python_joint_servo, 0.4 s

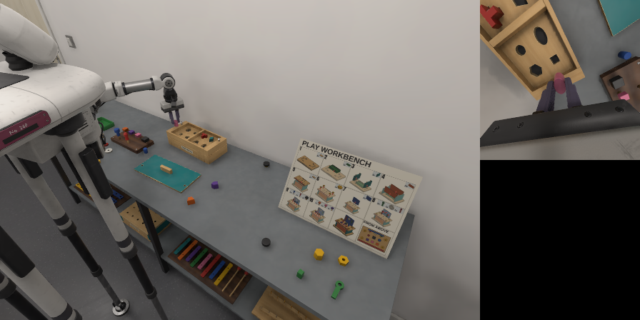R joints -48 96 89 95 84 90 78, 778 0 957, 0 0 -100, -81 58 0, 21. Torso joints 657. Base. Camera -287 -790 1651, 74 29 -61, 35 -94 -3
arm.servo_j([-0.830, 1.680, 1.561, 1.655, 1.465, 1.571, 1.364])
arm.gripper.move(0.021)
torso.move(0.657)
base.move(0.000, 0.000, 0.000)

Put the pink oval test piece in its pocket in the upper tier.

arm.servo_j([-0.739, 1.688, 1.579, 1.759, 1.456, 1.543, 0.916])
arm.gripper.move(0.011)
